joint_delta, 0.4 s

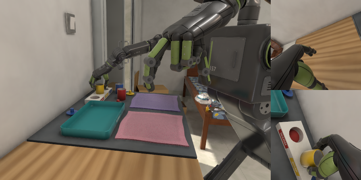R joints 93 82 -104 99 -121 47 -159, 494 -498 62, 3 -29 -96, 100 9 0, 43, tips 15 16 124, 24 74 125, 6 73 125, -10 43 56, -22 41 51. L joints 86 62 -51 125 76 -101 55, 422 252 269, 0 0 -100, -100 0 0, 96, tips 15 12 123, 24 -105 124, 6 -106 125, -10 -40 66, -21 -39 60. Torso joints 396. Base. Camera 596 548 346, -28 -92 -28, -96 29 2

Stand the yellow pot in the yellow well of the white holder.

R485496494497484483516485t501521496i499488498m500490497r500500500l501499501 L500499500499500500500500t500500500i500500500m500500500r500500500l500500500 B500500500
